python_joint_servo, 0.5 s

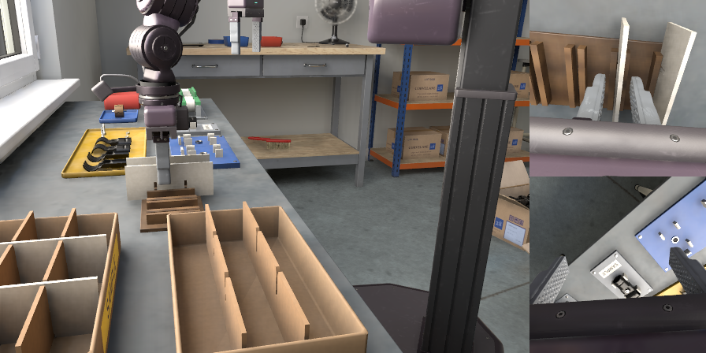R joints 144 -6 -137 102 -28 43 -161, 443 27 232, 0 0 -100, 0 100 0, 110. L joints -39 128 -15 102 -27 18 -21, 378 495 49, 0 -1 -100, 59 -81 0, 26. Torso joints 686. Base. Camera -74 1130 298, 37 -88 -31, -92 -39 1
right.servo_j([2.507, -0.104, -2.391, 1.776, -0.490, 0.752, -2.807])
right.gripper.move(0.110)
left.servo_j([-0.674, 2.240, -0.253, 1.788, -0.474, 0.317, -0.372])
left.gripper.move(0.026)
torso.move(0.686)
base.move(0.000, 0.000, 0.000)

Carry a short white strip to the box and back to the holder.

left.servo_j([-0.680, 2.239, -0.249, 1.786, -0.473, 0.315, -0.371])
left.gripper.move(0.000)
